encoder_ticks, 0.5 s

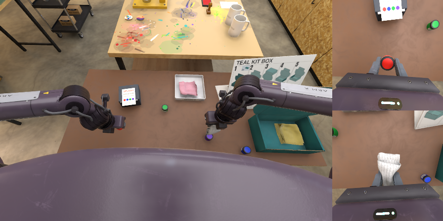R joints 78 57 -105 123 -69 -24 149, 359 -207 138, 10 0 -99, 7 -100 1, 25. L joints 83 71 -116 134 -57 -36 -36, 333 237 147, 26 0 -97, 0 -100 0, 39. Torso joints 829. Base. Camera 118 3 740, 45 2 -89, 5 -100 0
2937,2701,849,3450,1264,1770,3738,25,2992,2856,728,3576,1399,1635,1635,39,829,0,0,2048

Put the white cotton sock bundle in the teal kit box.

2937,2701,850,3450,1263,1770,3739,25,2992,2857,728,3576,1400,1635,1634,0,829,0,-11,2048
